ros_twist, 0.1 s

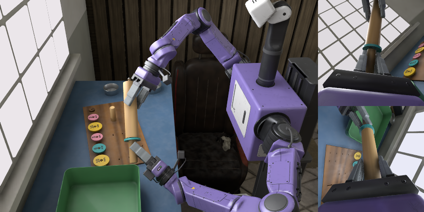R 546 72 1114, 53 38 -76, 53 55 65, 44. L 544 189 1011, 71 -54 45, -1 -64 -77, 26. Base. Camera 525 987 1734, -6 -82 -57, -100 7 0

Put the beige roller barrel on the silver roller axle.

right_twist: {linear: {x: 0.004, y: -0.004, z: 0.001}, angular: {x: 0.00, y: 0.00, z: 0.00}}
right_gripper: {position: 0.068}
left_twist: {linear: {x: 0.000, y: 0.000, z: 0.000}, angular: {x: 0.00, y: 0.00, z: 0.00}}
left_gripper: {position: 0.000}
cmd_vel: {linear: {x: 0.000, y: 0.000}, angular: {z: 0.00}}
